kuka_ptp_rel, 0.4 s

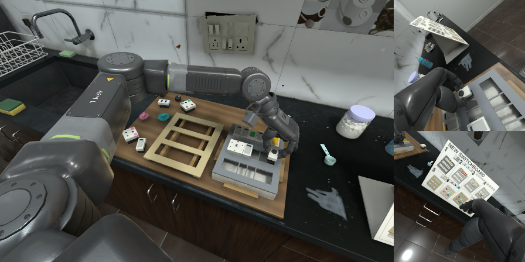R joints -32 69 69 120 91 -90 -1, 308 -465 225, 0 0 -100, 97 24 0, 96, tips 15 -12 123, 21 106 124, 4 106 125, -13 107 122, -28 104 102. L joints 89 42 -93 96 104 -51 -27, 482 90 92, -1 0 -100, -27 96 0, 19, tips 15 -29 124, 24 -62 126, 7 -63 125, -10 -43 56, -22 -42 51. Torso joints 307. Base. Head 38 44. Camera 70 49 540, 54 44 -72, 61 -79 -2

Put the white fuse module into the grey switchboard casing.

L: PTP_REL {A1 -0.29, A2 0.29, A3 -0.05, A4 0.27, A5 -0.65, A6 1.06, A7 1.56}
L: GRIP(3.9)
